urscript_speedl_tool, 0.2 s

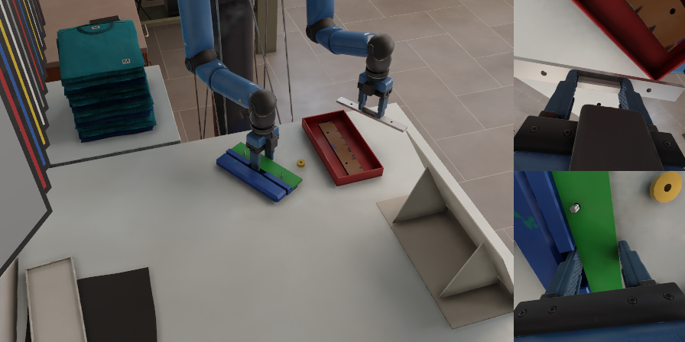R 16 1164 1218, 0 100 0, 67 0 74, 52. L 362 1089 1376, 2 100 -4, -75 4 66, 59. Camera 1186, 0 70 71, 100 0 0

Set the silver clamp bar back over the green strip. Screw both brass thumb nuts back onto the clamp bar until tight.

speedl(in_tool([0.000, 0.000, 0.000, 0.00, 0.00, 0.00]), a=5) # right
rq_move(81) # right
speedl(in_tool([0.000, 0.000, 0.000, 0.00, 0.00, 0.00]), a=5) # left
rq_move(123) # left
